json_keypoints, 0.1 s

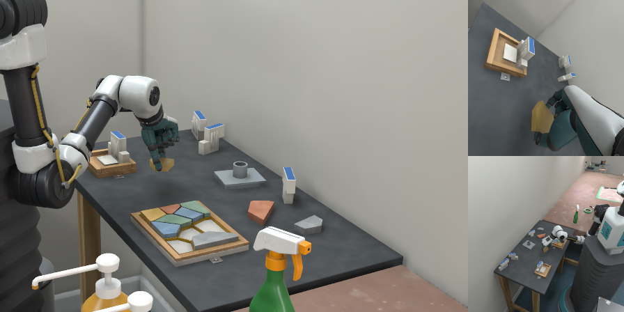R 426 -259 78, 7 -21 -98, 94 34 0, 32, tips 14 14 124, 15 78 125, 7 45 64, -10 42 57, -22 41 52. Camera -1096 -1095 764, 86 36 -36, 41 -91 4
{"arm": {"points": [416.8, -234.6, 194.7, 400.9, -268.0, 77.6, 450.1, -250.5, 77.6], "thumb": [14.1, 14.1, 124.2], "index": [14.8, 78.0, 125.2], "middle": [6.6, 44.6, 64.3], "ring": [-10.4, 42.2, 57.1], "little": [-21.8, 41.1, 52.1]}}

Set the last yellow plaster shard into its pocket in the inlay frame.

{"arm": {"points": [393.6, -270.9, 195.1, 382.1, -300.8, 78.0, 418.3, -291.5, 78.0], "thumb": [14.6, 22.0, 123.9], "index": [15.8, 70.9, 124.5], "middle": [6.6, 44.7, 64.3], "ring": [-10.6, 42.4, 56.8], "little": [-21.4, 40.7, 52.3]}}
